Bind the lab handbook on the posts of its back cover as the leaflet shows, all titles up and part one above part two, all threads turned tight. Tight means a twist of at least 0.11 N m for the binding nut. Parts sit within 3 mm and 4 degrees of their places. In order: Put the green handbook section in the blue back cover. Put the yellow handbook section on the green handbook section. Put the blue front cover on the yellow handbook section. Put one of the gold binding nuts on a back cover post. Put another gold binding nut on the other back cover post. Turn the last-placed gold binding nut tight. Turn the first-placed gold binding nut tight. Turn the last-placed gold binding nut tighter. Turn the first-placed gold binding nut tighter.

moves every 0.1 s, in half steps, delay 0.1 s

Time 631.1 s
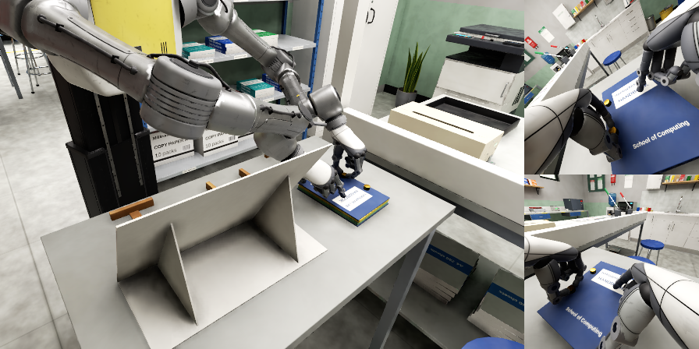C533 R550630438530585544581502442073t509488632i516608635m507547581r489543572e471544370 L569632457502600497426504567003t517464622i521438622m507453576r489457568e519579558

L499502498t502478491m500500497r500500497
Lt502477491m500500497r500499497
Lt502477491m500500497r500499497
Lt502478491m500500497r500499497
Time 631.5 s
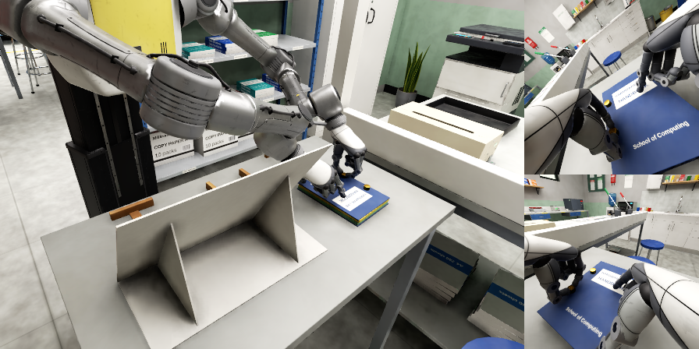C533 R550630438530585544581502442073t509488632i516608635m507547581r489543572e471544370 L569632457502600497426504567003t517464622i519437622m507453573r489456564e519579558

Lt502478491m500500497
Lt502478490m500499497r500499498
Lt502478490
Lt502478490r500498499
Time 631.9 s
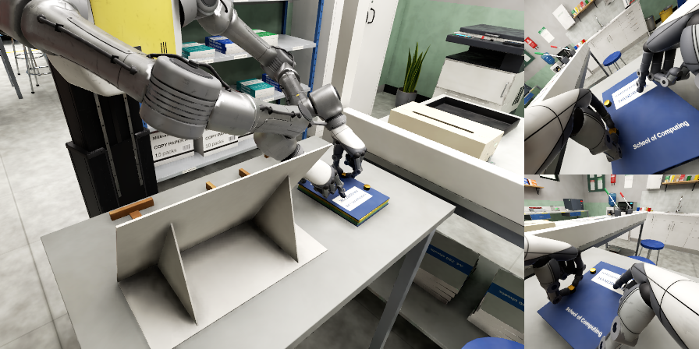C533 R550630438530585544581502442073t509488632i516608635m507547581r489543572e471544370 L569632457502600497426504567003t517464622i519437623m507453569r489455561e519579558

L500502500500502500500t502478490
L500502500500512500500t502478490i503518490
L500502500500520500500t502478490
Ri496490501 L500502500500524500500t502478491
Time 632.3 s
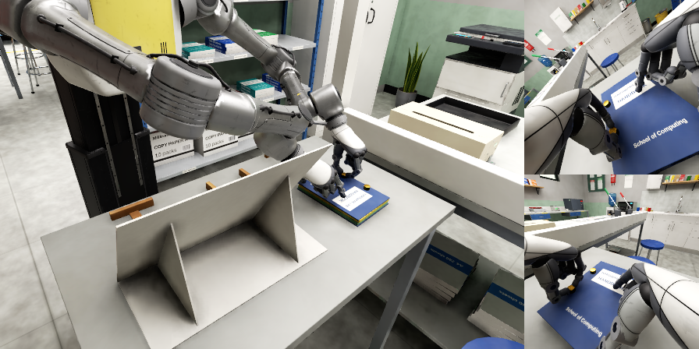C533 R550630438530585544581502442073t509488632i516608635m507547581r489543572e471544370 L569632457502600497430504571003t517464622i520437623m507452568r489453560e519578559

L500502497500524500500t502478491
L500504497500526500500t503478491
L500504497500526500500t503478490
L500504497500526500500t503478490
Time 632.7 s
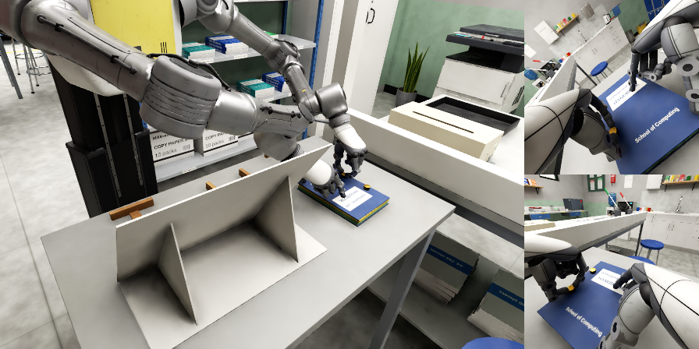C533 R550630438530585544581502442073t509488632i516608635m507547581r489543572e471544370 L569632457502600496443504582003t517464622i521437623m507452568r489453560e522572561

L500504497500522500500t503478490
Lt503478491
L499504498t503478491
Lt503478490
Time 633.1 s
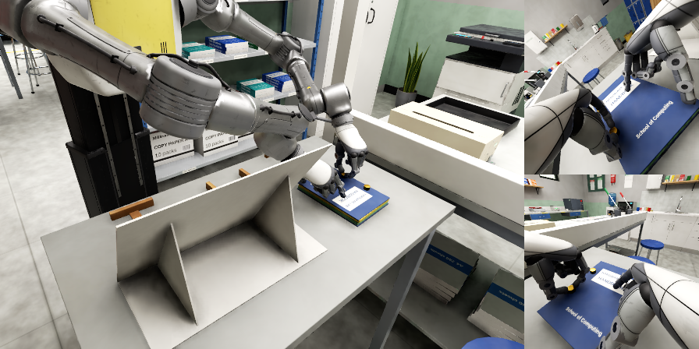C533 R550630438530585544581502442073t509488632i517608635m507547581r489543572e471544370 L569632457502600496452504588003t517464622i521437623m507452568r489453560e525567562

Lt503478490
Lt503478490
Lt503478490
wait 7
L499508498
L499514498
L499516498503502500500
L499520498
R496524498 L499524498
L499526498501502502500t502478492i502519490
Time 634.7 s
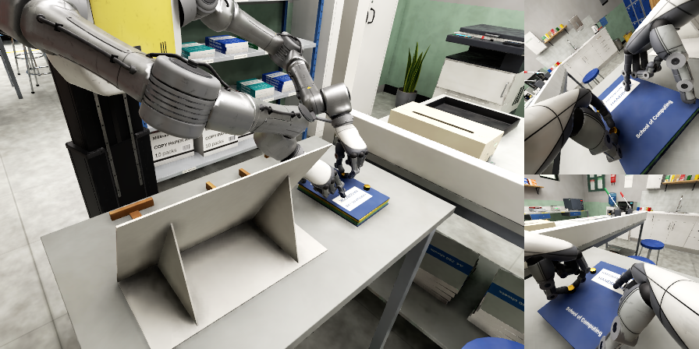C533 R550630438529585544581502442073t509488632i517608635m507547581r489543572e471544370 L570632457502600497453504588003t517464621i521437622m507452568r489453560e525567561

L497526500501508502500t502477492
L497524500501516502500t502477492
L498524501501520502500t502477492
Ri495489502 L498524501501520502500t502477492
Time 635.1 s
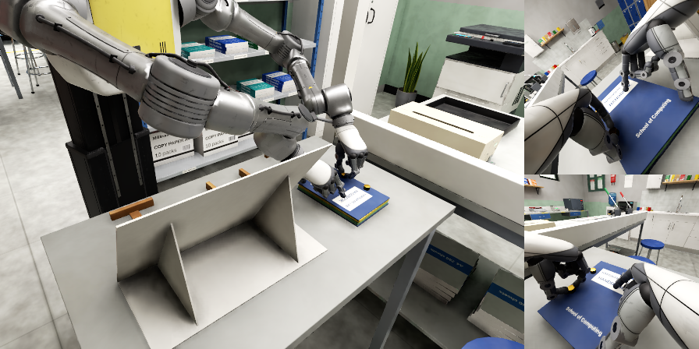C533 R550630438529585544581502442073t509488632i517608635m507547581r489543572e471544370 L569632456502600496459504591004t517465621i519438621m507452568r489453560e528564561

L498524501501520502500t502477491
L498522501501520502500t502477491
L497522500503520500500t502477492
L497522500503520500500t502477492
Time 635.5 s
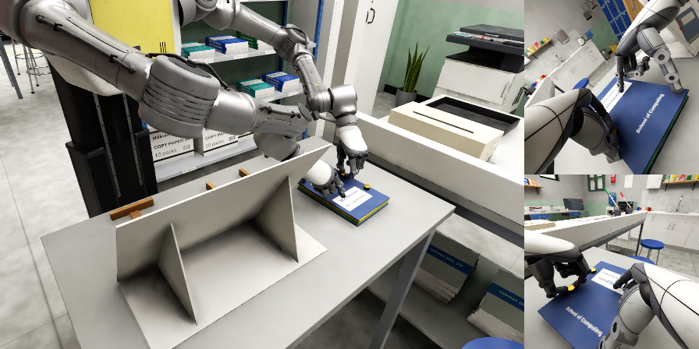C533 R550630438529585544581502442073t509488632i517608636m507547581r489543572e471544370 L570632456501600495471505596004t517465621i519438621m507452568r489453560e530560560

L496522501501520502500t502476492i503517492
L496522501501518502500t502476491
L496520501503512503500t502477491
Lt503477491
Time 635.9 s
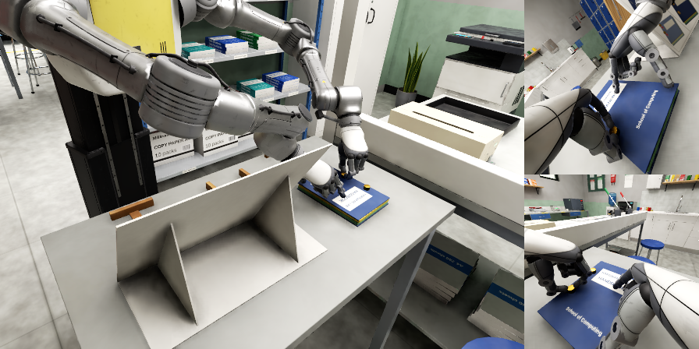C533 R550630438529585544581502442073t509488632i516608636m507547581r489543572e471544370 L570633456501600495484505599004t517465622i521438621m507452568r489453560e533555559

Lt502478493i501519490
Ri495490501 Lt502478493
Lt502478493
Lt502478493
Lt502478493
Lt502478493
Lt502478493
Lt503478493
Lt503478493
Lt503478493
Lt503478493
Lt503478493
Lt503478493i502519489
Lt503478493
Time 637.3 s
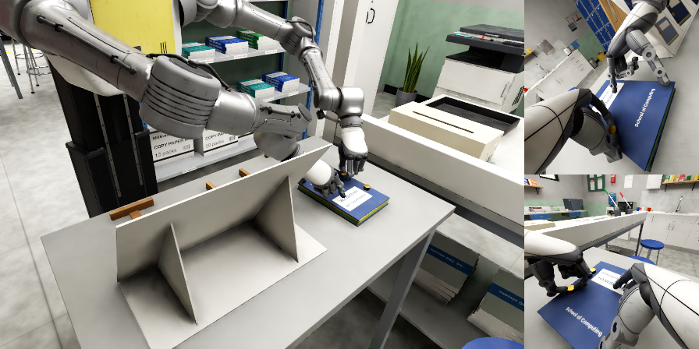C533 R550630438530585544581502442073t509488632i516608635m507547581r489543572e471544370 L570633456500600496486504599004t517465621i521438622m507452568r489453560e534554558

Lt502478493
L497508500t503478493i504519490
L497504500500500500500t501487497i502512495
L497500500t500498499i500502499
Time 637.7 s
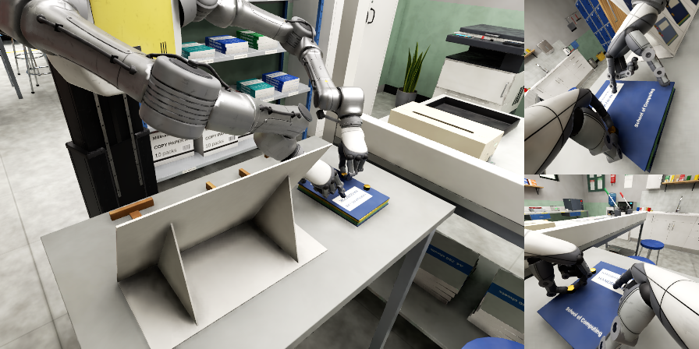C533 R550630438530585544581502442073t509488632i517608635m507547581r489543572e471544370 L570633456500600496486504599004t517465621i519438622m507452568r489453560e534554558

R494524500 L498498501t500500499i500500499
L498498501t500501499i500500499
Li500500499
Lt500501500
Lt500504500i500498500
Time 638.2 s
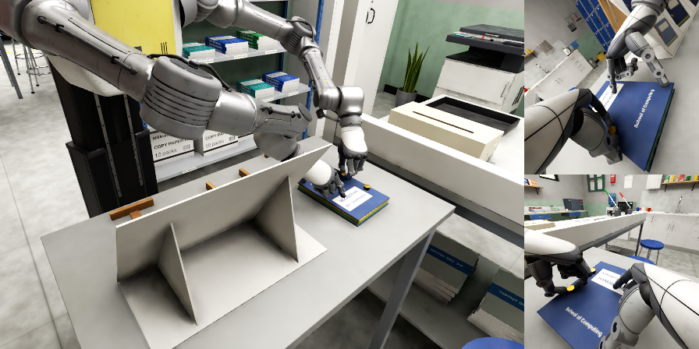C533 R550630438530585544581502442073t508488632i517607635m507547581r489543572e471544370 L569633456500600496486504599007t517467621i519435622m507452568r489453560e534554559

L499498498i500498500
L499496498500502500500t500502500
L499492498500506500500i500498500m500500501
L502488499500508500500t500500501i499496501m500501506r500502505
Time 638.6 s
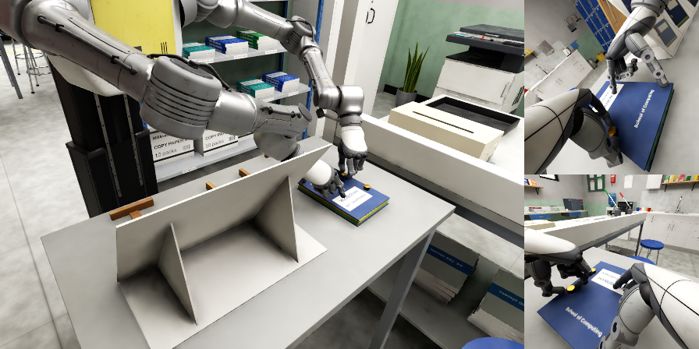C533 R550630438530585544581502442073t508488632i516607635m507547581r489543572e471544370 L569632456500600496488504599011t516470621i519433622m507452568r489453560e534553559

L502482499500510500500r500503507
L499478498500510500500t500501501i499497501m500500506r500503507
L499476498500510500500m500500506r500501506
L499478498500508500500m500500506r500500504
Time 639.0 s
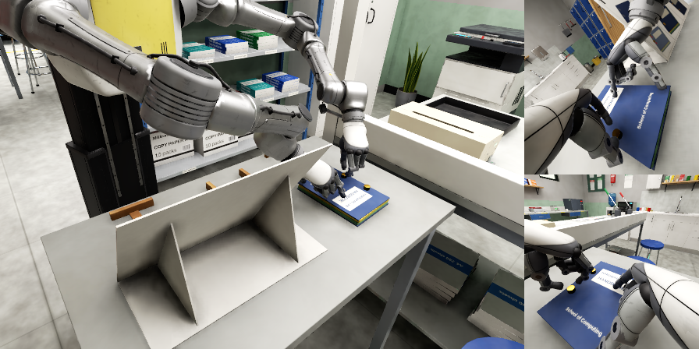C533 R550630438530585544581502442073t508488632i516607635m507547581r489543572e471544370 L569629456500600496494504600013t516470622i518429623m507453575r489457567e535550558

L499482498502506499500r500500503
L499490498503506500500i500499500
hold
hold
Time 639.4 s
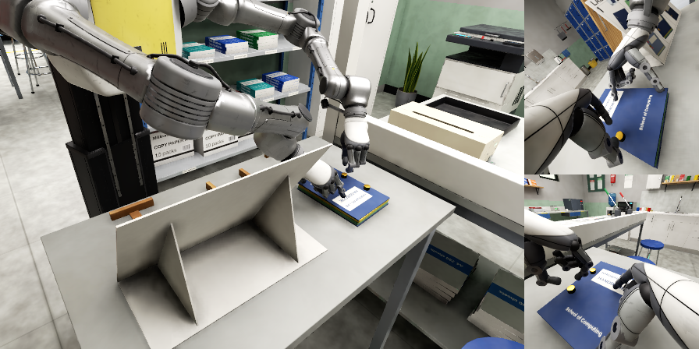C533 R550630438530585544581502442073t508488632i517607635m507547581r489543572e471544370 L569626456500600497498503600014t516470622i518428623m507453580r489457571e536547558

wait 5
Li500500501
Lt499503503i500495505m499500505
Lt497514510i501483511m499499522
Lt494528513i503470512m498477545
Lt494533508i504471506m500443548
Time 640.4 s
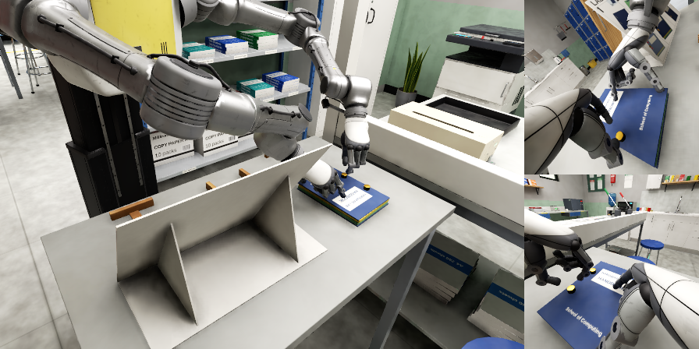C533 R550630438530585544581502442073t508488632i517607635m507547581r489543572e471544370 L569626456500600497499503600027t514478629i518416632m506454594r489457571e537546558

Lt496526501i506479500m501439532
Lt498514498i506489498m502457511
Lm501481500
Lm500494500
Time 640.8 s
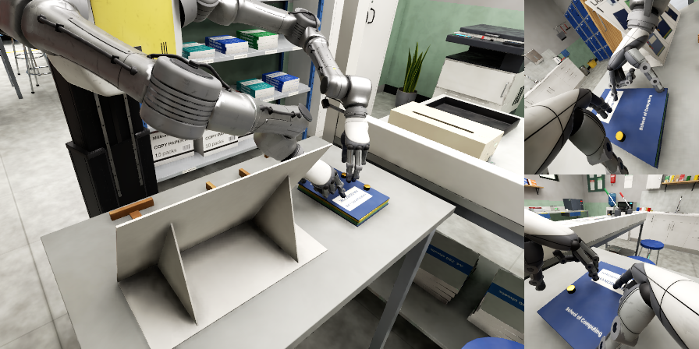C533 R550630438530585544581502442073t508488632i516607635m507547581r489543572e471544370 L569626456500600497499503600100t509508634i524389635m507394636r489457571e537546558

Lt500501500
hold
L499498498500496500500t501496501i500505501m500503500
L497498500500490500500t501492501i500508501m500507500
L496500501500482500500t502489501i500511501m500510500
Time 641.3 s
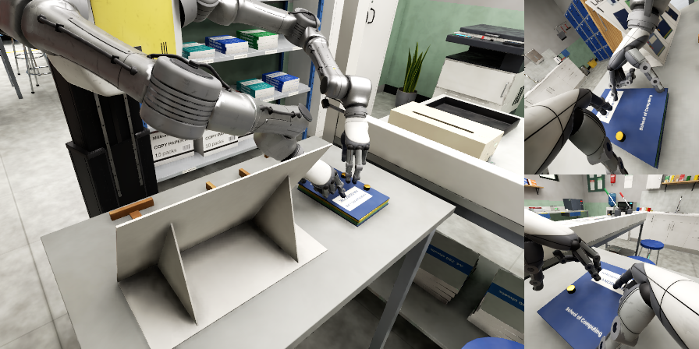C533 R550630438530585544581502442073t508488632i516607635m507547581r489543572e471544370 L569625456500600497497503600103t509509633i526390635m507389635r489457571e536547558

L497500500500480500500i500510500m500511500e492508509
L497500497500480500500i500510500m500511500
L499500498500480500500i500510500m500511500
L499502498500480500500t498512498i500510500m500511500
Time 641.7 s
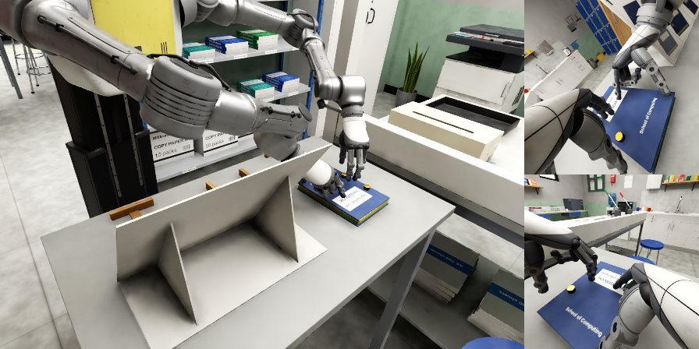C533 R550630438530585544581502442073t508488632i516607635m507547581r489543572e471544370 L569625456500600497485503599080t511498636i526402636m507401635r489457571e535548560

L499500498500480500500i500510500m500511500
L499500498502480499500t499509499i500510500m500511500
L500500500502480499500i500510500m500511500
L500500500500480500500i500511500m500511500
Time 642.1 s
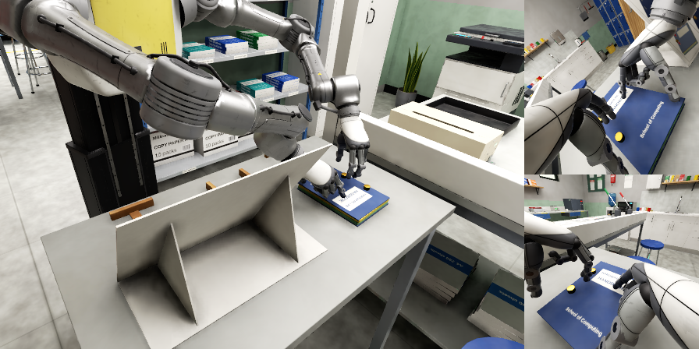C533 R550630438530585544581502442073t508488632i516607635m507547581r489543572e471544370 L569625457501600498469502595077t509509633i526416636m507416636r489457571e532554562

L499500498500480500500i500507500m500505500
L499500498500480500500i500507500m500505500
L499502498500480500500t500492502i500504499m500503499
L499500498499480498500t500498501m500501500
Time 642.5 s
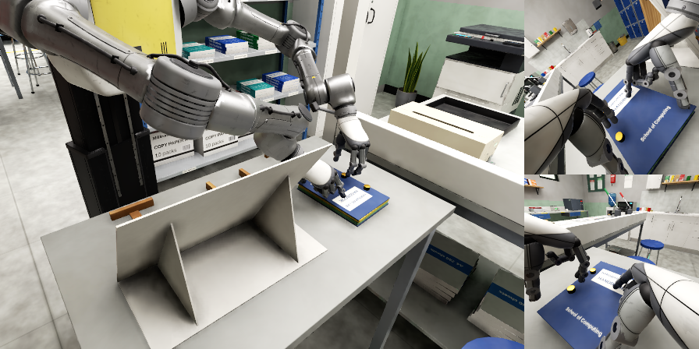C533 R550630438530585544581502442073t508488632i516607635m507547581r489543572e471544370 L569625457500600498457502590069t509509633i526425636m506424636r489457571e530558562

L499500498502480499500t501495500m500502500
L499500498502480499500t501495499
L499500498500480500500t501491500
L499500498500480500500t502490500
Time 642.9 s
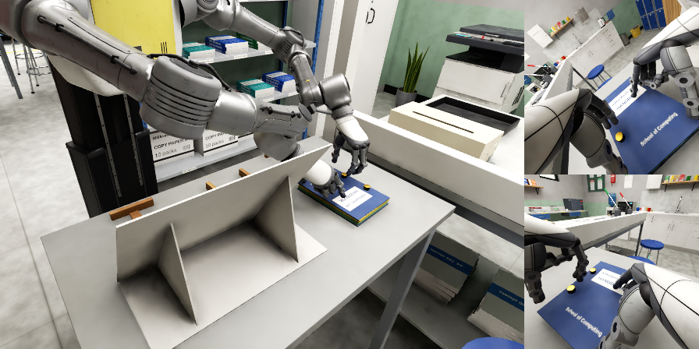C533 R550630438530585544581502442073t508488632i516607635m507547581r489543572e471544370 L569625456501600498444502583059t510503634i526428635m506427635r489457571e527563562

L499500498500480500500t502490500
L499502498502480499500t502489500
L500500500502480499500t502489500
L500500497500480500500t502489500
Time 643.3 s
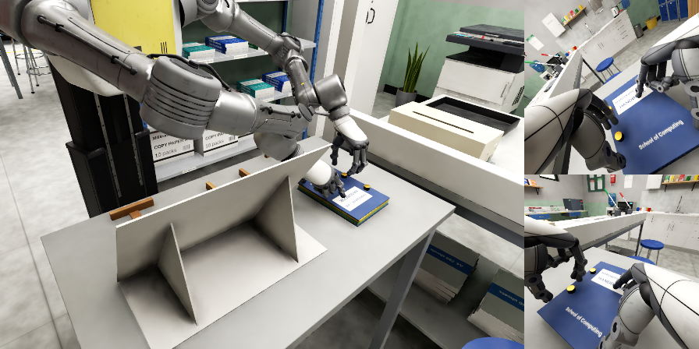C533 R550630438530585544581502442073t508488632i516607635m507547581r489543572e471544370 L569626457501600498433503574047t512491634i526428635m506428635r489457571e525568561

L499500498500480500500t502489500
L499500498500482500500t502489500
L500500500t500496499m500502499
L499502498t501485497i499508498m500508497r500500498
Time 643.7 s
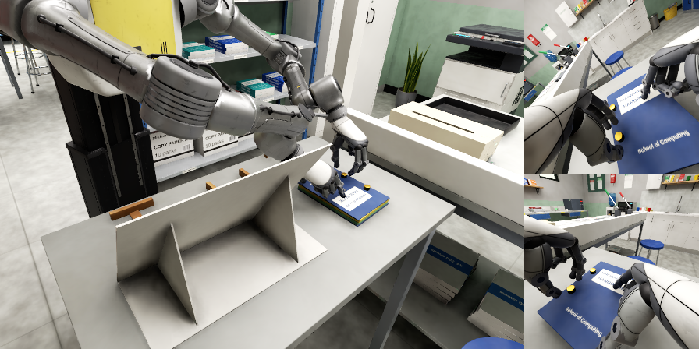C533 R550630438530585544581502442073t508488632i517607635m507547581r489543572e471544370 L569625457501600498422503563032t514476634i526428635m506428635r489457571e523573559

L499504498t500499500i500500501m501500500r500500501
L500504497t500498501m500498501r500500501
L502504499t499499501i500499501m500498501r500500501
L500504500t500500501i500498500m500498501
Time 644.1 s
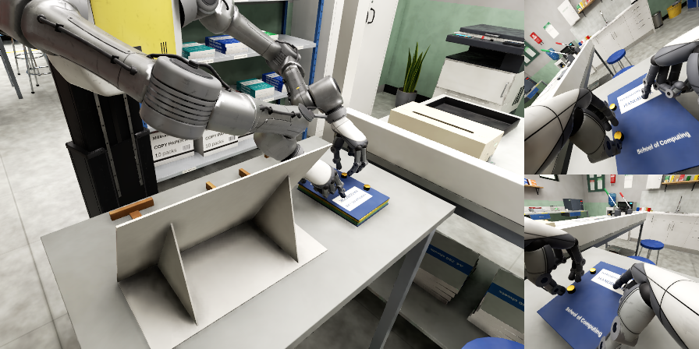C533 R550630438530585544581502442073t508488632i516607635m507547581r489543572e471544370 L569626456502600498422503563027t515472634i526429636m507429635r489457572e523573559

Lt500499500
L499500498i500498500
hold
hold
hold
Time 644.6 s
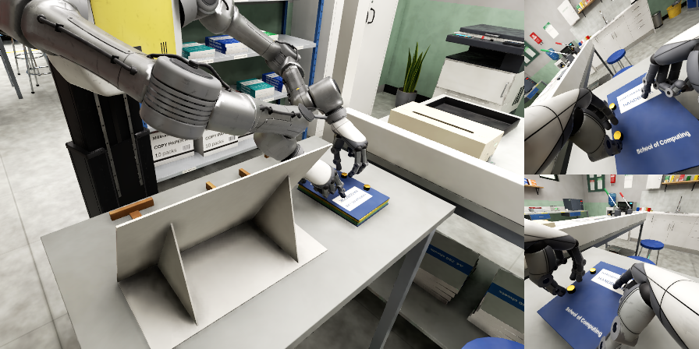C533 R550630438530585544581502442073t508488632i516607635m507547581r489543572e471544370 L569627457502600498422503563026t515470634i525428635m507428636r489457571e523574559

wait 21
L499506498500504500500
L500510497500508500500
L500512497502510499500
L499510498500510500500
L499508498500510500500
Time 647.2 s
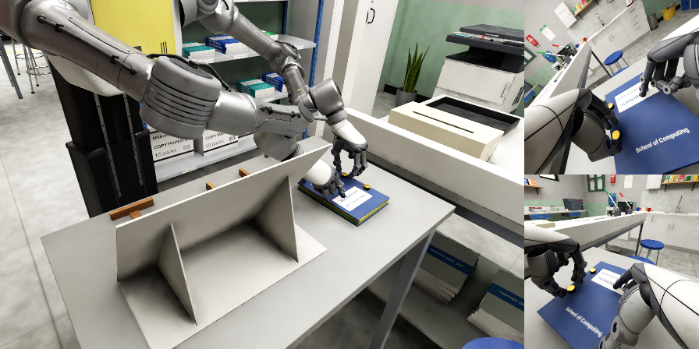C533 R550630438530585544581502442073t508488632i516607635m507547581r489543572e471544370 L569629456502600498426503567026t515470634i525428635m507428636r489457571e523573559

L499506498500510500500
L499502498500510500500
L500500500500508500500
L500500500500508500500
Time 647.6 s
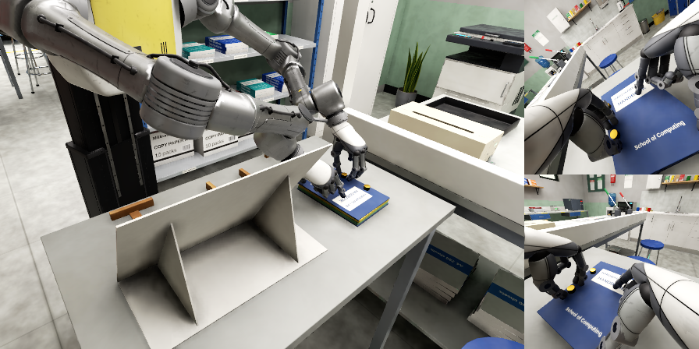C533 R550630438530585544581502442073t508488632i516607635m507547581r489543572e471544370 L569630456502600498430503572026t515470634i525428635m507428636r489457571e523572560

L500500500500510500500
hold
L499500498
hold
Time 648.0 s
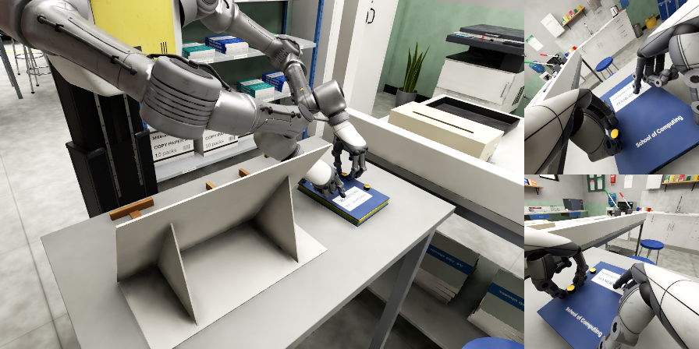C533 R550630438530585544581502442073t508488632i516607635m507547581r489543572e471544370 L569630456502600498435503576026t515470634i525428635m507428636r489457571e524570560

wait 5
Lt500499500i500502500m500503500
Lt501496500i500505500m500506500
hold
Lt501496500i500505500m500506499
Lt500497501i500505500m500506500
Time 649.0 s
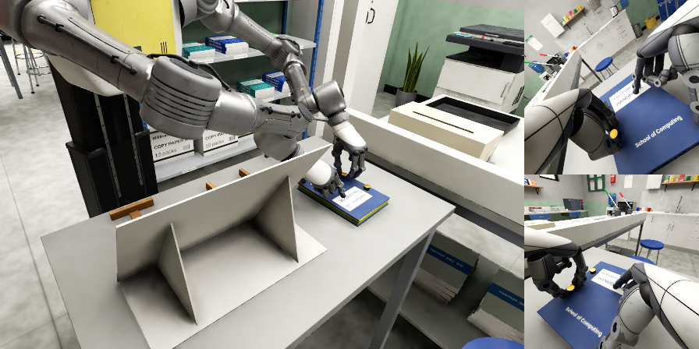C533 R550630438530585544581502442073t508488632i517607635m507547581r489543572e471544370 L569630456502600498434503575018t516467634i525432635m507433636r489457571e524570560

Lt500497500i500505500m500505500
Lt500501500i500505500m500505500
Li500505500m500500499
Li500506500
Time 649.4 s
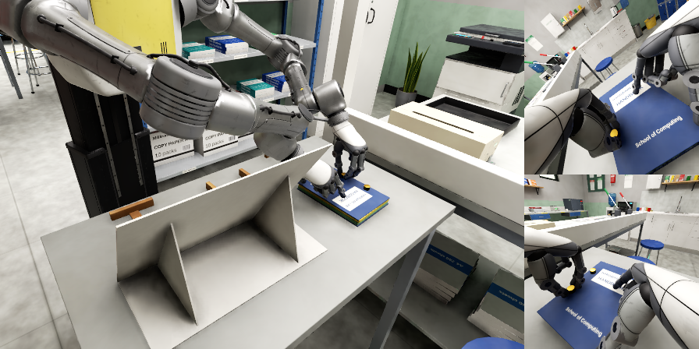C533 R550630438530585544581502442073t508488632i517607635m507547581r489543572e471544370 L569630456502600498434503575013t516466635i526437636m507437636r489457571e524570560

Lt500499500i500503500m500502499
Lt501487496i499506497m499508497r500500498
Lt502480494i498508496m499511496r500500497
Lt501483495r500500497
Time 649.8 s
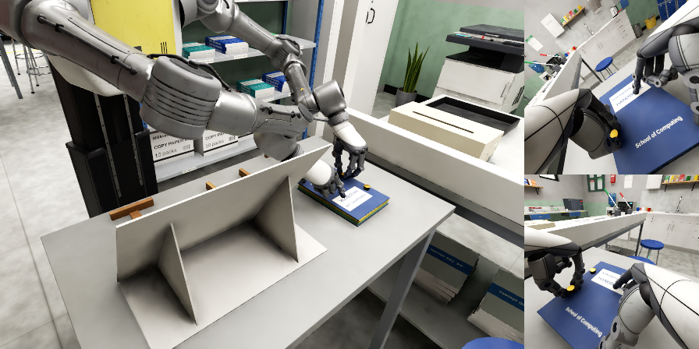C533 R550630438530585544581502442073t508488632i517607635m507547581r489543572e471544370 L569630456502600498434503575010t516465634i526441636m507438635r489457570e524570560

Lt501481494i498509496m500510495r500500497
Lt502479493i497510496m499512495r500500497
Lt502479492m499512494r500500497
Lt502479492r500500497
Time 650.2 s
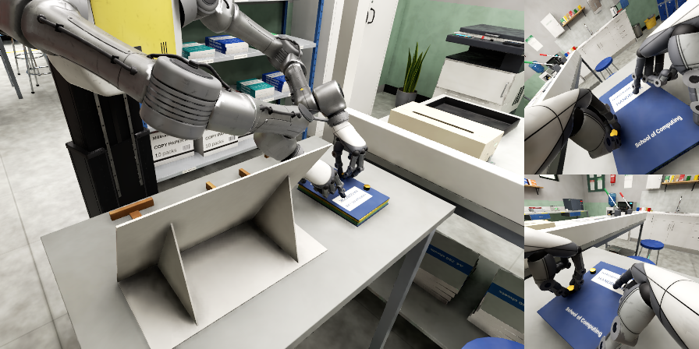C533 R550630438530585544581502442073t508488632i517607635m507547581r489543572e471544370 L569630456502600498435503576008t516464634i526441635m506439635r489457566e524570560

Lt501479492r500499497
Lt501479493r500499497
Lt501476491i498512495m500513493r500499497
L500500500500502500500t502473489i497513494m500515492r500499498
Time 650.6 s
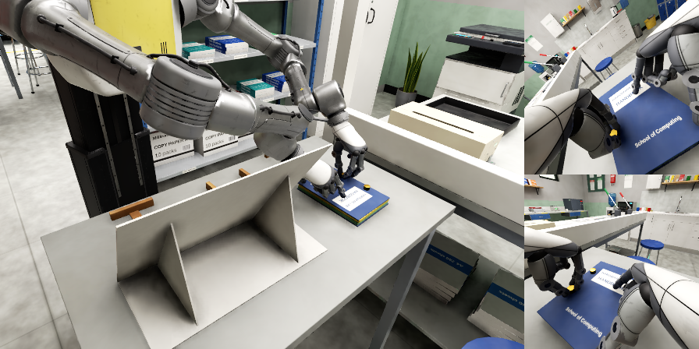C533 R550630438530585544581502442073t508488632i517607635m507547581r489543572e471544370 L569630456502600498435503576008t516464634i525441635m506439635r489456563e524570560

Lt502470488i497514494m499516492
L500500500500502500500t501478492i497510496m499513494r500499499
L500500500500506500500t501479492i498509496m499512494r499499499
L502498499500514500500t501477491i497511496m501512494r499499499
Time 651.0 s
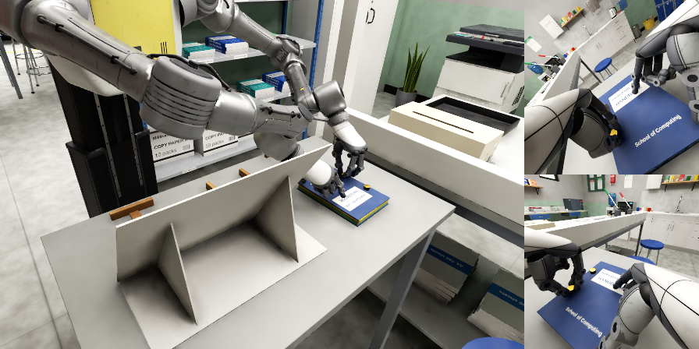C533 R550630438530585544581502442073t508488632i517607635m507547581r489543572e471544370 L569630456502600498436503577007t516464634i526441635m505440635r489455561e524570561

L500500497500518500500t500480493i498510496m500511495
L499500498500518500500t500480493
L500500500500514500500t500476491i497511495m500512494
L502500499500512500500t500479492i497510496
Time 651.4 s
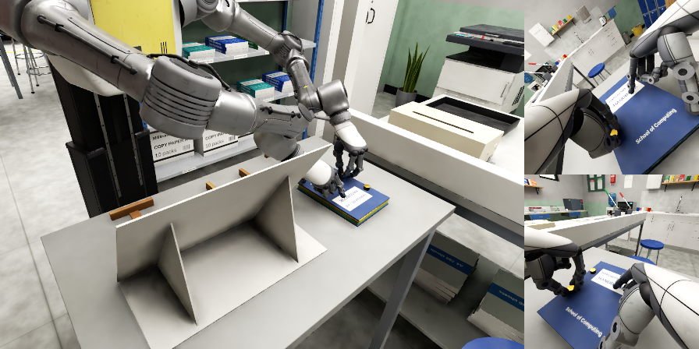C533 R550630438530585544581502442073t508488632i516607635m507547581r489543572e471544370 L569630456502600498445503584007t516464634i526441635m506439635r488454560e526566561

Lt500478492
Lt500475490i497513495m500513493
Lt501472489i497514494m500515492
Lt501471488i497515494
Lt501471488
Lt501471488
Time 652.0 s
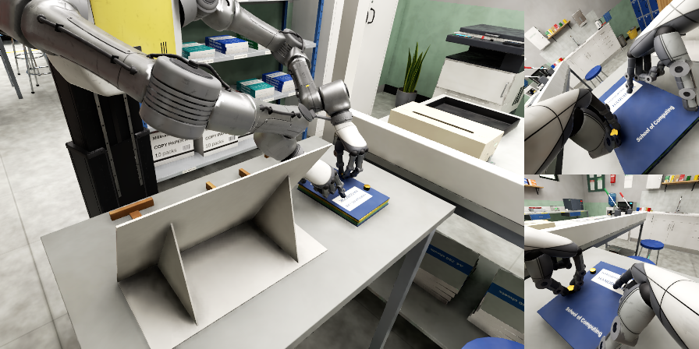C533 R550630438530585544581502442073t509488632i516607635m507547581r489543572e471544370 L569630456502600498448503585008t516464634i527441635m507440635r488454560e527564561

Lt501471488i495514494
Lt501470488
Lt501470488
Lt501470487
Lt500470487
Lt500470487
Lt500470487
Lt500471487
L499500498500504500500t500471487
L499498498500510500500t500471487
L499498498501514502500t500471488
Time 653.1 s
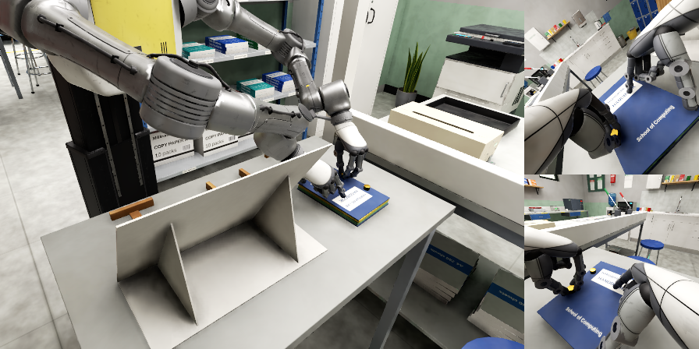C533 R550630438530585544581502442073t509488632i516607635m507547581r489543572e471544370 L569630456502600498451503587008t516464633i526440636m507440635r488454560e527564562

L499500498500516503500t500471488
L499500498498514501500t500471488
R494522500 L497500497500512500500t500471488i496516493
L497500497500508500500t500471488
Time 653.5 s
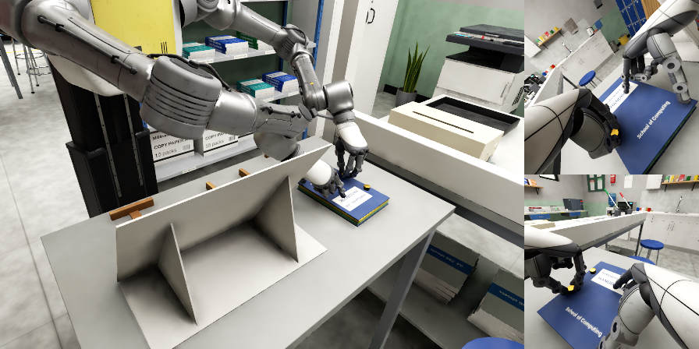C533 R550630438530585544581502442073t508488632i516607635m507547581r489543572e471544370 L569630457501600497458503591008t516464633i526440636m507440635r488454560e529560562

Lt500471488
Lt499471488
Lt499471488
Lt499471488
Lt499471488
Lt499471488
Lt499471488
Lt499471488
Lt499471488
Lt499471488
Lt499471488
Lt499471488
Lt498471488
Lt498471488
Lt498471488
Lt498471488
Lt498471488
Lt498471488
Lt498471488
Lt498471488i497516493
Lt498471488
Lt498471488
Lt497471488m499515491
Lt497471488
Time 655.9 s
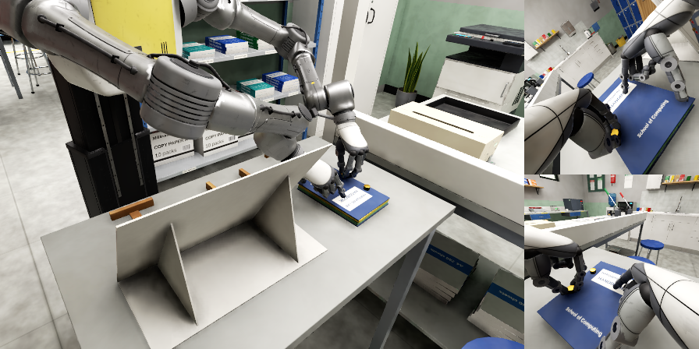C533 R550630438530585544581502442073t508488632i516607635m507547581r489543572e471544369 L569630456501600497460503592007t516464633i527440635m507440635r488454560e529559561

Lt497471488
Lt498471488m497514492
L492498497t498471488
Ri496490501 Lt498471488
Lt498471488
Lt498471488m497514492
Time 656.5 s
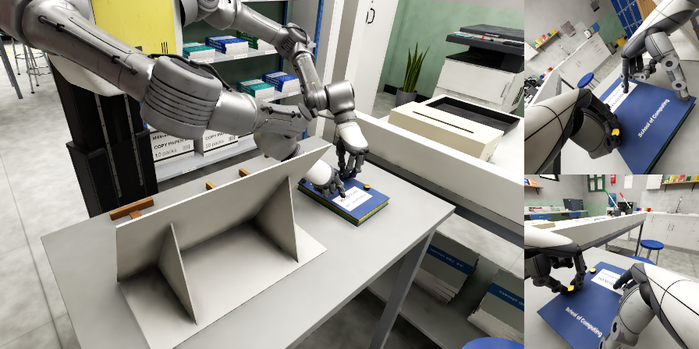C533 R550630438530585544581502442074t508487632i516607635m507547581r489543572e471544369 L570630457502600497461503592008t516464633i527439636m509440635r488454560e530559561

Lt498471488
Lt498471488
L495498497501502502500t498471488
L495500497501510502500t498471488m498515491e513480494
L495500497500516500500t498471488
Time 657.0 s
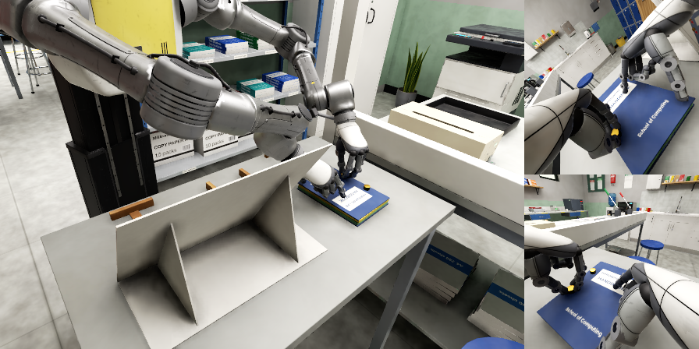C533 R550630438530585544581502442074t508487632i516607635m507547581r489543572e471544369 L569630457501600497461503592008t516464633i527440635m507440635r488454560e530559561

L495500497500520500500t498471488
L497500497501518502500t498471488m501510495
L497500497500516503500t498471488m501508496
L496500498498510501500t498471488i495517493m501507497
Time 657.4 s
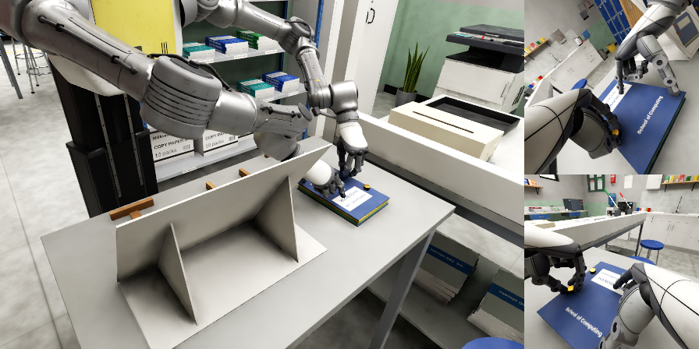C533 R550630438530585544581502442074t508487632i516607635m507547581r489543572e471544369 L569630456501600498473503596005t516464633i527439636m505446632r488454560e533553560

L493500498500506500500t498471487m499505497
Lt498471488i495518492
Lt497472488i496520491m499505497
L495502497t497473489
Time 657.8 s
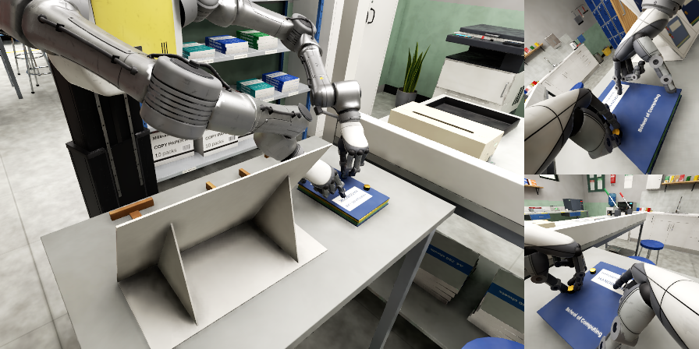C533 R550630438530585544581502442074t508487632i516607635m507547581r489543572e471544369 L569629457501600498478503597004t516463633i526438636m505446632r488454560e534551560

Lt497473488
Lt497472488
Lt497472489
Lt496473489
L499500498500500500500t495477491i495517493m501504498
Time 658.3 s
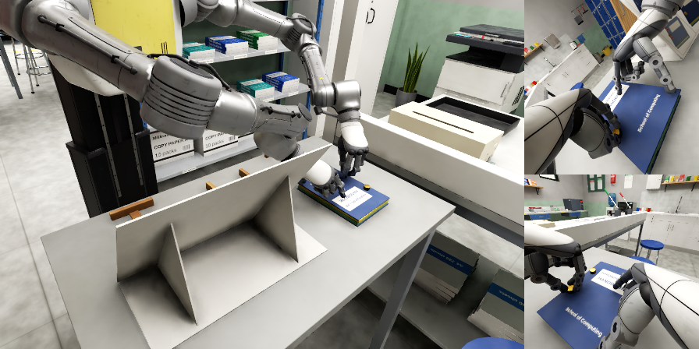C533 R550630438530585544581502442074t508487632i516607635m507547581r489543572e471544369 L569629457501600498478503597003t517461633i528439636m505446632r488454560e534551560

Lt494483494i495515494m501502499r500500501
Lt493489496i495512495m501499500
Lt494495498i496510496m501497501r501501503
L499500498t496499500i497509497m501494502r501501503
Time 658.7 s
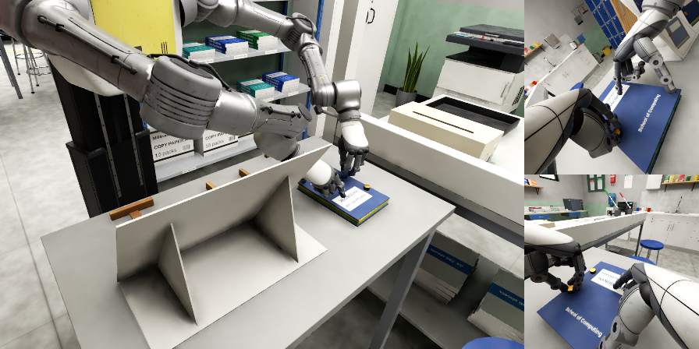C533 R550630438530585544581502442074t508487632i516607635m507547581r489543572e471544369 L570629457501600498478503597003t517461633i527438636m506446633r488454561e534551560

Lt496498500r501501504
Lt497497500i497508497r500501504
Lt497496499i499503499m500501499
Lt497495498
